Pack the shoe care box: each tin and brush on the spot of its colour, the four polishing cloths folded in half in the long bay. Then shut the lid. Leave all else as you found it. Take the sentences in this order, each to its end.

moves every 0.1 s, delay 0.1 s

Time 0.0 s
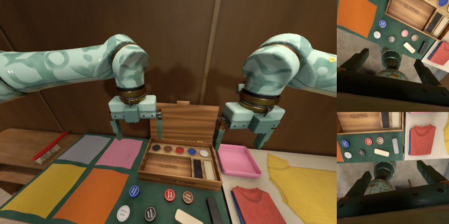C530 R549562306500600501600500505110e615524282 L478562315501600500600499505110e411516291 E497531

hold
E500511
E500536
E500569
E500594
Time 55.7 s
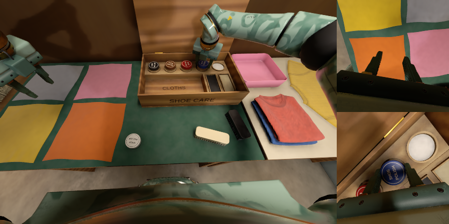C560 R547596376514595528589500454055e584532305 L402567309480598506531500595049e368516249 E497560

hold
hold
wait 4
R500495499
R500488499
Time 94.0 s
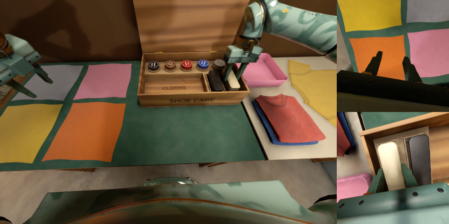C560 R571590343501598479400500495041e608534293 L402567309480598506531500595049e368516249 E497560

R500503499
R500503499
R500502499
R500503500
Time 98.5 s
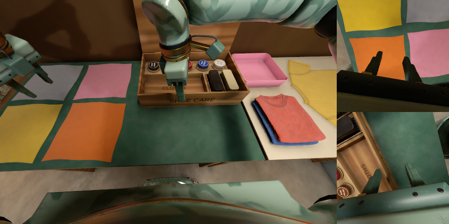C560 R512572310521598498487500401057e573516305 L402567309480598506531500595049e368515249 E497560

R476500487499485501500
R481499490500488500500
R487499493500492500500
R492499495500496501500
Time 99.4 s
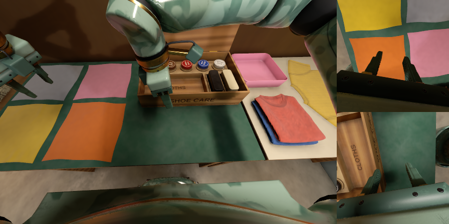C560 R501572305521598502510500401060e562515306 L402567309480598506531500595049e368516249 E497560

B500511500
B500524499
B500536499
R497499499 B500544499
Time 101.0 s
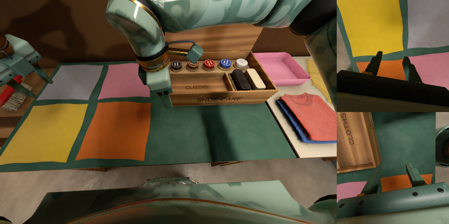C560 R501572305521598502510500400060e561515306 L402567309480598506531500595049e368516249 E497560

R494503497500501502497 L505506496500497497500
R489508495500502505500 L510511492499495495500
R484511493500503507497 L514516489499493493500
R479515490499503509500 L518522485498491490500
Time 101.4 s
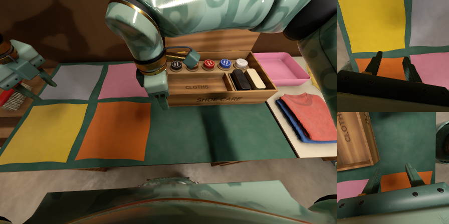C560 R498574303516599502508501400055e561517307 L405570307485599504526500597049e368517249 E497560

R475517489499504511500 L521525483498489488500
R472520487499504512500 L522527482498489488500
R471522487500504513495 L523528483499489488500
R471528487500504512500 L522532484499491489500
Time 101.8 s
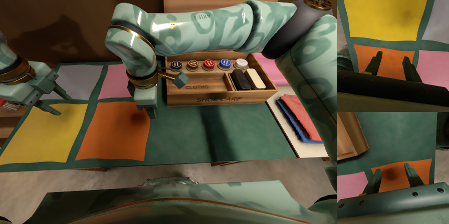C560 R487582299501600500503500400050e558527308 L413581300500600501511499599049e366523247 E497560

R472533487499503510500 L521536486499493491500
R479534490499502506500 L517535490499496495500
R487531493 L512531493500498498500
R493522496 L508522495
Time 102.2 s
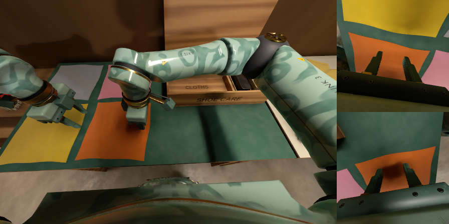C560 R477595295490599500499499400050e554541308 L421595296510600499501500600049e365529246 E497560

R496514497e496513498 L505514497
R498506499 L503506498
hold
L500499500
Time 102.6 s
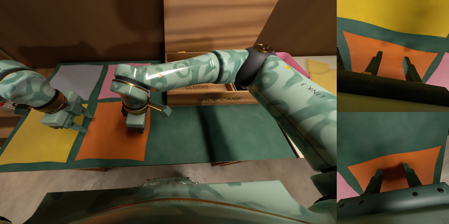C560 R475601294490599500499499400050e552546307 L423601294510599500501500600049e365531247 E497560

hold
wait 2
R501503499 L500503500e500497501
R501507499 L500507500
R501512500 L501512500
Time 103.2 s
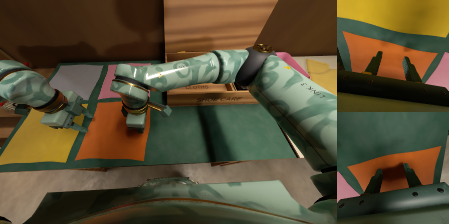C560 R475601294490599500499500400050e552546307 L423601295510599500501500600049e365531247 E497560

R501516501 L501516499
R501515500 L501515499
R500510500 L501510500
R500504499
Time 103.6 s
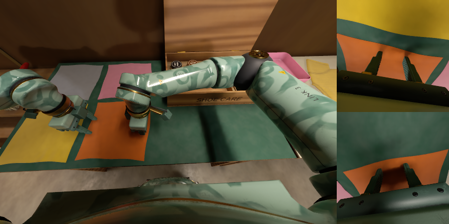C560 R476607294490599500499500400050e552550307 L423607295510599500501500600049e366532249 E497560

hold
hold
hold
R500500500 L500500499
R500501500 L500501499
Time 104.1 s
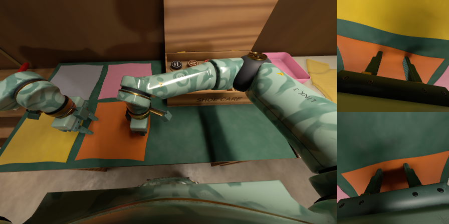C560 R476608294490599500499500400050e552550306 L423608295510599500501500600049e366532250 E497560

R500502500 L501502499
R500502499 L501502500
R500503499 L501502500
L501503500
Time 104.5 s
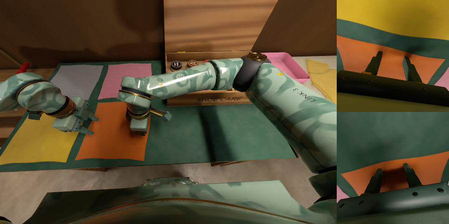C560 R476609294490599500499500400050e552551307 L423609295510600500501500600049e366532250 E497560

hold
L500502500
R500502499500500500493 L500502500500500499493
hold
hold
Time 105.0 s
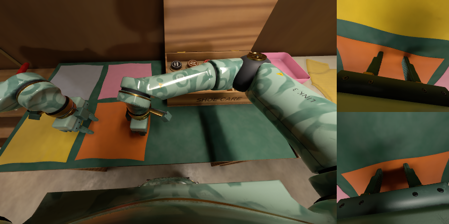C560 R475609294490599501499501400044e552550307 L423609295510600500501499600043e366532250 E497560

R500502500
R500502500499500500493 L501502499499500500493
hold
hold
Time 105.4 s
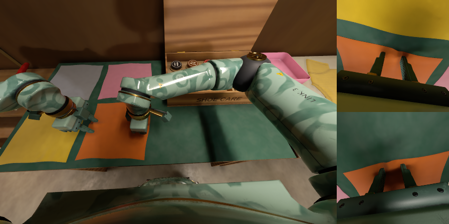C560 R475609294490599500499500400037e552550307 L423609295510600500501500600037e366532250 E497560

hold
R500502500500500500493 L500501499500500499493
L500502499
hold
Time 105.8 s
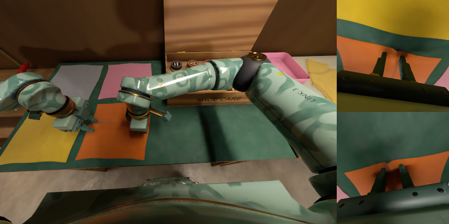C560 R475609294490599500499500400030e552550307 L423609295510599500501500600030e366532250 E497560

hold
R500502499500500500494 L500502499499500500493
hold
hold
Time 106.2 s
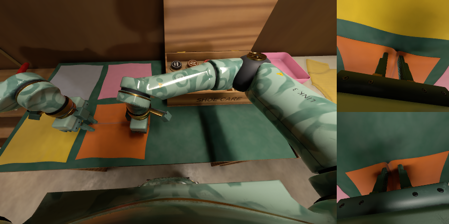C560 R475609294490599501499500400025e552550307 L423609295510599500501500600024e366532250 E497560

hold
R500502500499500500493 L500502499500500500494
hold
hold
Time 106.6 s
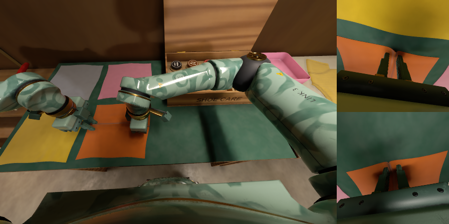C560 R475609294490599500499500400018e552550307 L423609295510599501501499600018e366532250 E497560

hold
R500502499500500500493 L500503498499500500493
hold
L500502498
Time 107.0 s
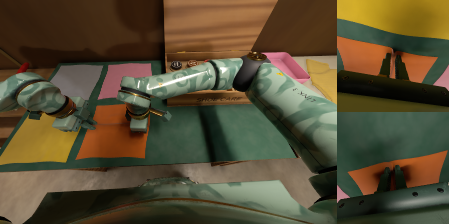C560 R475609294490599500499500400012e552550307 L423609295510599501501499600012e366532250 E497560

hold
R500502499500500500496 L500503498499500500496
hold
L500502498
hold
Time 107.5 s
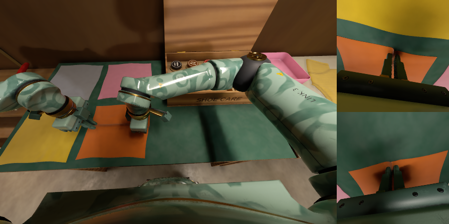C560 R475609294489599501499501400007e552550307 L423609295510599501501499600007e366532250 E497560

L500502498499500500495
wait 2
R501503499
L500503498
R500502499
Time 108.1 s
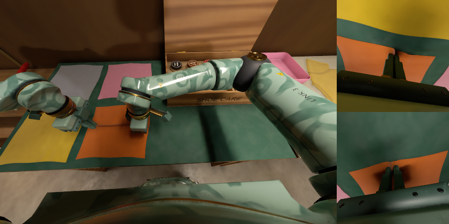C560 R475609294489599501499501400007e552550307 L423609295511599500501499600002e366532250 E497560

hold
L500502498
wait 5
L500503499
hold
R501503499499500500495
L500502498
hold
hold
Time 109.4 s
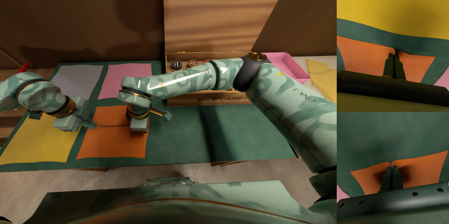C560 R475609294489599500499500400003e552551307 L423609295511599500501500600002e366532250 E497560

R501502499
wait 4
R500501499
R501500498500501500510 L500501498500500500513
R501499496501500500500 L500500496
R501499494502500500517 L500499493501500500513
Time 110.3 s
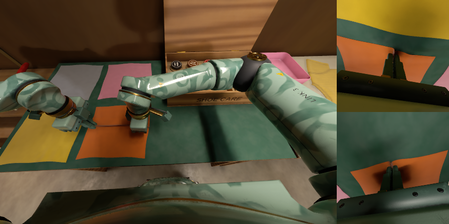C560 R475609294489599500499500400005e552551306 L423609295511599500501500600014e366532250 E497560

R500499494 L500499492502500500500
R500499494501500500500 L500499492
R500499496501500500500
hold
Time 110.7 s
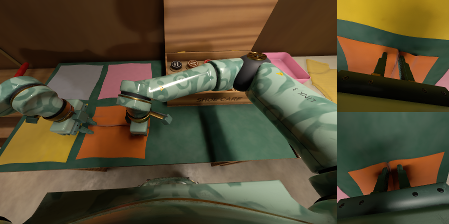C560 R476608292489599502499502400022e552550307 L423608292511599502501497600027e365533247 E497560

hold
hold
hold
R500500500
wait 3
R500501500 L501500499
L501501499
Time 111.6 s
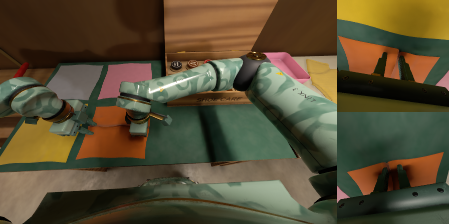C560 R476608292489599503499503400022e552550306 L423608292511599502501498600027e365533246 E497560

R499502499 L500502499
R499502499500500500497 L500502500
R500502500500500500490 L500503500
hold
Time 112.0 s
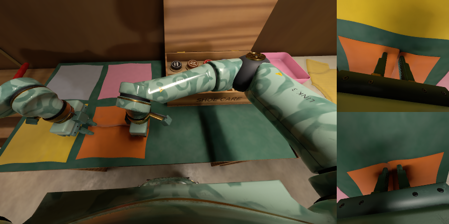C560 R475609292489599502499502400019e551550307 L423609292510599502501498600027e365533247 E497560

R500503501500500500505 L500502500501500500494
L500502501
R500502501 L500502503501500500496
R500502502500500500497 L500502504
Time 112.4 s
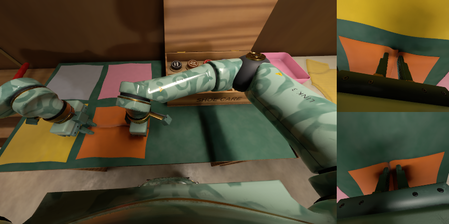C559 R475609292489599502499502400017e551550307 L423609292510599502501498600022e365533247 E497560

R500502502500500500492 L500502505501500500494
R500502503 L500502505
R500503503501500500497 L500501505501500500495
R500502503 L500501505
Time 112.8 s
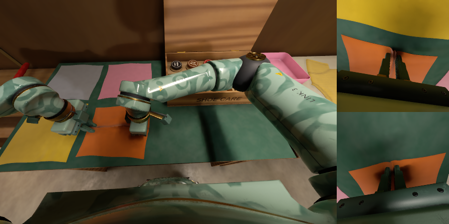C559 R475609293489599502499502400010e552550307 L424609293510599502501498600014e365533248 E497560

R500502503 L500502504501500500497
R500502503 L499502504
R500502504500501500495 L499502504
R500503504 L499502505
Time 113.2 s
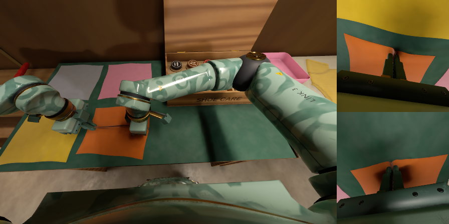C559 R475609293489599503499503400004e551550307 L424609294510599502501498600003e366533249 E497560

hold
R500502503
hold
hold
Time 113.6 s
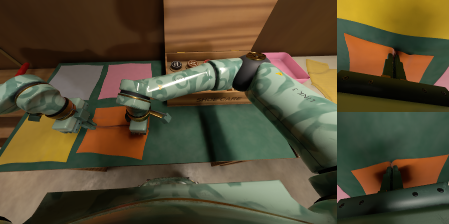C559 R475609294489599502498502400002e552550307 L423609295510599502501498600003e366533249 E497560

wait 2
R500499502 L500499502500501500500
R501495502500500500500 L500494502
R501486501499499500500 L500486502499500499500
R501478499 L500478500
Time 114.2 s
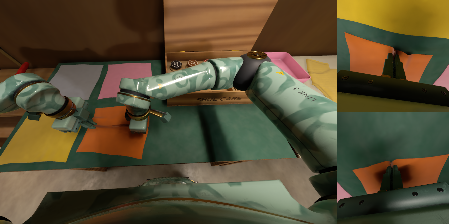C560 R475608294489599503498502400002e552549306 L424608295510599502502498600003e366532249 E497560

R501471500499499499500 L501471499499500500500
R502467501 L502467499
R503465501499499500500 L503465501499499500500
R504465501499499500500 L504465500
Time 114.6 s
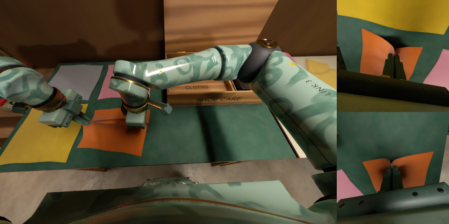C560 R476597294490599501500501400002e552542308 L424597295511599501501499600003e365530247 E497560

R504465502 L504465500
R504466502500499500500 L504466500500499500500
R503470502500499500500 L503470500
R503475501 L503475500
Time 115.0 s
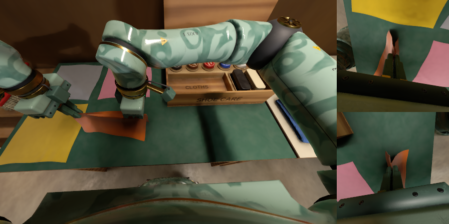C560 R477582295489599500501500400002e554533308 L425582295511599501500499600003e366526247 E497560

R502482501 L502483500
R501488501 L501489500
L501495500
hold
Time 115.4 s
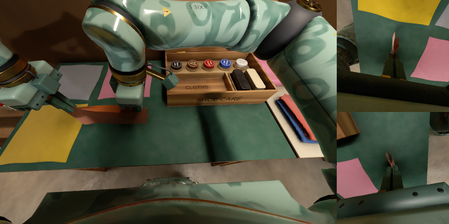C560 R478574296489599500501500400002e554528308 L426574295511599501500499600003e366524247 E497560

L500499500500499501500
R500500499500499500500
L500500499500500500500
hold
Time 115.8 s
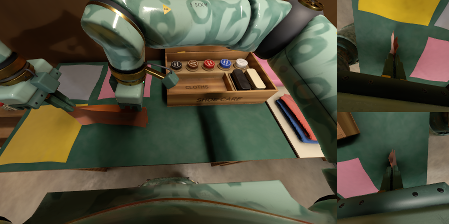C560 R478574296489599500502500400002e554527308 L426574295510599501499499600003e366523248 E497560

hold
R501499500
hold
hold
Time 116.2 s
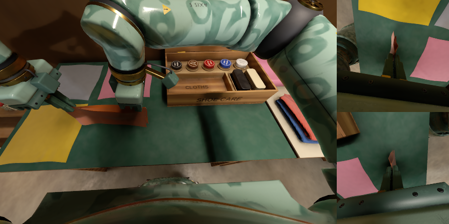C560 R478574296489599500502500400002e555527308 L426574295511599501499499600003e366523248 E497560

hold
hold
hold
hold
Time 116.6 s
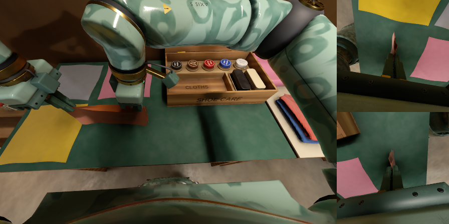C560 R478574296489599500502500400002e555527308 L426574295511599501499499600003e366523248 E497560

hold
hold
hold
hold
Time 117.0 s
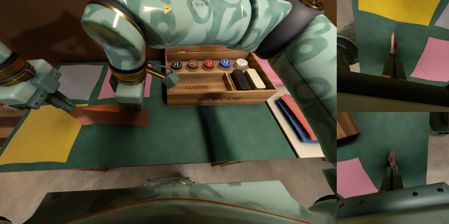C560 R478574296489599500502500400002e555527308 L426574295511599501499499600003e366523248 E497560

hold
hold
hold
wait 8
R503500500 L503499500e503495502
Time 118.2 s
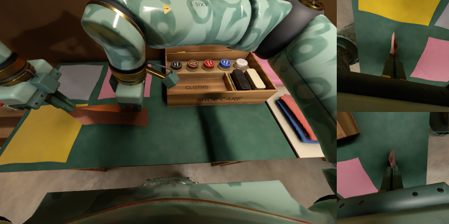C560 R478574296489599500502500400002e555527308 L426574295511599501499499600003e366523248 E497560

R506500500e505504501 L507499500
R512500500 L513499500
R518500501 L518500500
R525499502 L524500501
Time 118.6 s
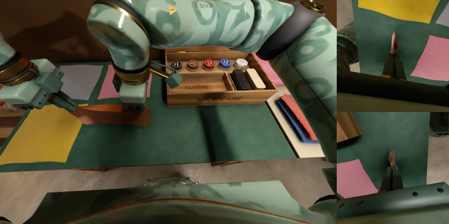C560 R481574296489599500502500400002e557528308 L429574295511599501499500600003e367521250 E497560

R531500502 L530501501500499500500
R536501503 L536501502
R539501504500499499500 L540501502e522488535
R541500504 L542500502e524489535
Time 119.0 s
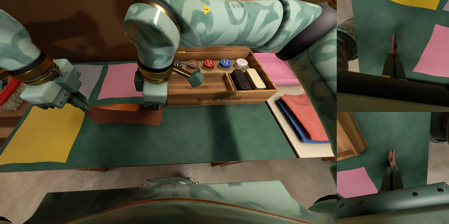C560 R493574297489599500502500400002e570529308 L441574296510599500498500600003e373518261 E497560

R541500503 L542500502500500499500e528491535
R541501503 L541501502500499499500e529493533
R541500503 L541500503
R541500503 L542500502
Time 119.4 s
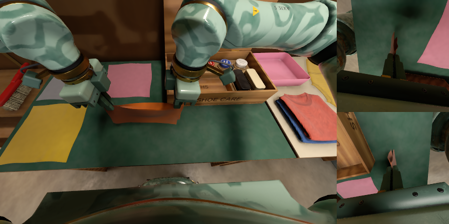C560 R510575299489599500503500400002e587529304 L458575297510599500498500600003e384514276 E497560

R541500504 L542500502
R541501504500499499500 L541501502500499499500
R541500503 L541501503
R541500503 L541500502
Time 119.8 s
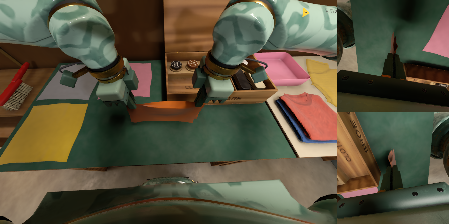C560 R527575300489599500503500400002e604529296 L475575299510599500497500600003e399513288 E497560

R541500504 L541500502
R541501504 L542500503
R540501505500499500500 L541501504500499499500
R539501509 L540501507
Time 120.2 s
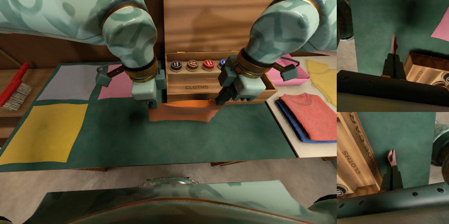C560 R544576302490599500504500400002e619530283 L492576300510599500496501600003e415513296 E497560

R537502513 L537502511
R530503518 L530504517
R522504522 L522505522
R513504522 L514504523
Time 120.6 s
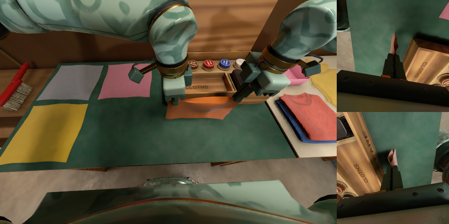C560 R559577307489599500505500400002e627530272 L507577305510599500495501600003e430514300 E497560

R508503519 L508503520
R504502513 L504502514
R502501508 L502501508
hold
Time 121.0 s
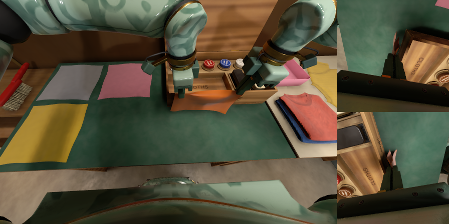C560 R563578315489599500505500400002e627531273 L512578313511599500495501600003e436516301 E497560

hold
hold
hold
hold
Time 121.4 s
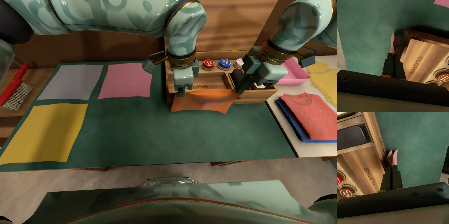C560 R563578316490599500505501400002e627531273 L512579314511599500495500600003e436516301 E497560

hold
hold
hold
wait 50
R500500502 L500500502
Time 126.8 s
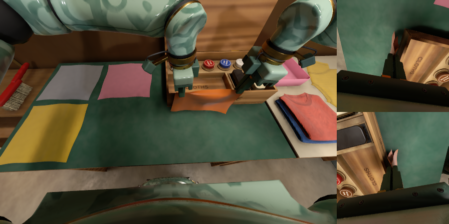C560 R563578316490599500505501400002e627531273 L512578314511599500495500600003e436516301 E497560

R500500505 L500500505
R500501509 L500502510
R499502513 L499503514
R499503516 L499503517
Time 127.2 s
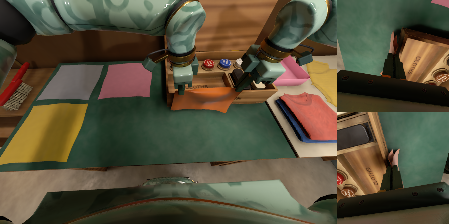C560 R563579319490599500505500400002e626531274 L512579317511599500495501600003e436516301 E497560

R499503518500501500500 L499503519500501500500
R499503518 L500503520
R499504519 L500504520
R499505519 L499505520
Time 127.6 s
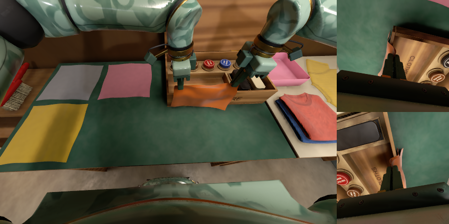C560 R563580327490599500504500400002e623531278 L512581325511599500496501600003e438518301 E497560

R499506520 L499506519
R499507519 L499506519
R499507519 L499507519
R499508518 L499509518
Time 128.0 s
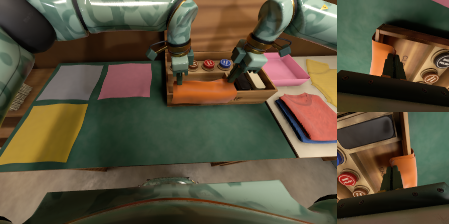C560 R563583335490599499504500400002e619532283 L511583333511599500496501600003e441520302 E497560

R499509518 L500510517
R499511517 L500511517
R499512516 L499512516
R499513515 L499513515
